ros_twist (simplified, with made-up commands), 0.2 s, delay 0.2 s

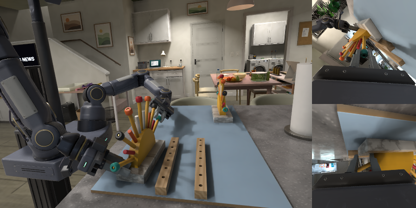R 449 -303 55, 80 27 -54, -31 95 1, 30. L 480 5 103, 6 -98 -18, 72 17 -67, 21. Base. Camera 669 -750 361, -25 94 -25, 97 24 -7

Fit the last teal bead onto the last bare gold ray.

right_twist: {linear: {x: 0.000, y: 0.000, z: 0.000}, angular: {x: 0.00, y: 0.00, z: 0.00}}
right_gripper: {position: 0.031}
left_twist: {linear: {x: 0.000, y: -0.002, z: -0.001}, angular: {x: 0.00, y: 0.00, z: 0.00}}
left_gripper: {position: 0.000}
cmd_vel: {linear: {x: 0.000, y: 0.000}, angular: {z: 0.00}}
